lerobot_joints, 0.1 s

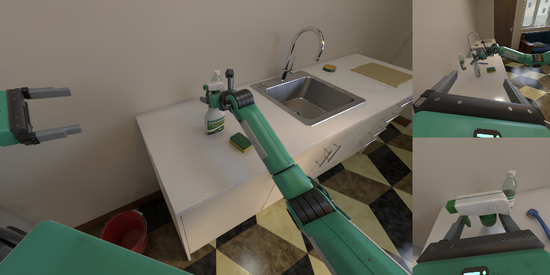R joints 53 -8 -41 70 -152 48 2, 779 196 202, 66 64 -40, 70 -71 0, 79. L joints -7 40 65 135 -71 84 -33, 365 429 367, 77 -61 -21, -64 -71 -28, 110. Torso joints 724. Camera 133 27 608, 68 20 -70, 29 -96 0
{"right_j1.pos": 53.3, "right_j2.pos": -7.9, "right_j3.pos": -41.3, "right_j4.pos": 69.9, "right_j5.pos": -151.9, "right_j6.pos": 47.8, "right_j7.pos": 2.5, "right_grip.pos": 72, "left_j1.pos": -6.8, "left_j2.pos": 40.1, "left_j3.pos": 64.7, "left_j4.pos": 135.1, "left_j5.pos": -71.3, "left_j6.pos": 84.0, "left_j7.pos": -33.4, "left_grip.pos": 100, "t1.pos": 723.6}

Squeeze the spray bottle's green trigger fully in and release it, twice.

{"right_j1.pos": 53.3, "right_j2.pos": -7.9, "right_j3.pos": -41.3, "right_j4.pos": 70.0, "right_j5.pos": -151.9, "right_j6.pos": 48.0, "right_j7.pos": 2.6, "right_grip.pos": 39, "left_j1.pos": -6.8, "left_j2.pos": 40.1, "left_j3.pos": 64.7, "left_j4.pos": 135.1, "left_j5.pos": -71.3, "left_j6.pos": 84.0, "left_j7.pos": -33.4, "left_grip.pos": 100, "t1.pos": 723.6}
